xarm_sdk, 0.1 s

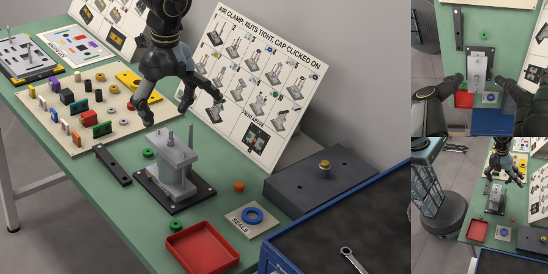R 631 -163 200, 1 1 -100, 100 1 1, 67, tips 0 -46 175, 30 124 157, 0 44 178, -30 124 157. Base. Camera -7 -1116 981, 50 63 -60, 80 -60 4
arm.set_servo_cartesian([630.6, -163.2, 200.2, 179.5, -0.4, 90.6])
arm.set_gripper_position(374)
arm.move_thumb(0.0, -46.3, 175.4)
arm.move_index(30.3, 124.2, 157.2)
arm.move_middle(0.0, 44.1, 177.6)
arm.move_ring(-30.3, 123.7, 157.4)
base.move(0.0, 0.0, 0.0)

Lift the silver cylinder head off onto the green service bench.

arm.set_servo_cartesian([626.1, -205.1, 198.1, 179.8, -0.1, 90.6])
arm.set_gripper_position(379)
arm.move_thumb(0.0, -46.8, 175.4)
arm.move_index(30.3, 124.6, 156.8)
arm.move_middle(0.0, 44.5, 177.7)
arm.move_ring(-30.3, 124.1, 157.6)
base.move(-0.2, 0.0, 0.0)
